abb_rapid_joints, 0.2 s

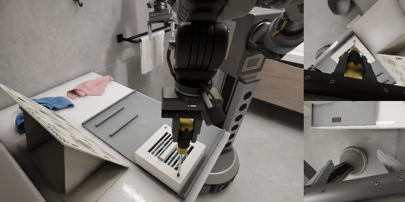R joints 130 46 -88 144 -60 26 -20, 353 -152 273, 14 41 -90, 71 -68 -20, 110. L joints 133 33 -148 73 -71 42 4, 581 452 228, 0 0 -100, 90 -43 0, 31. Torso joints 702. Base. Camera 757 675 527, -32 -74 -59, -92 39 0
T_ROB_R: MoveAbsJ [129.6,46.2,-88.2,143.7,-59.7,25.6,-19.8], vmax, fine, tool0;
T_ROB_R: g_MoveTo 110.0;
T_ROB_L: MoveAbsJ [132.6,32.6,-147.9,73.2,-70.8,41.9,4.3], vmax, fine, tool0;
T_ROB_L: g_MoveTo 31.4;
Set_torso [702.5];
Set_base [0.0,0.0,0.0];

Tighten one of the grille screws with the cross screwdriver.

T_ROB_R: MoveAbsJ [129.6,46.1,-88.2,143.5,-59.7,25.6,-19.9], vmax, fine, tool0;
T_ROB_L: MoveAbsJ [133.0,33.0,-148.8,74.3,-69.1,42.1,-26.1], vmax, fine, tool0;
T_ROB_L: g_MoveTo 21.8;
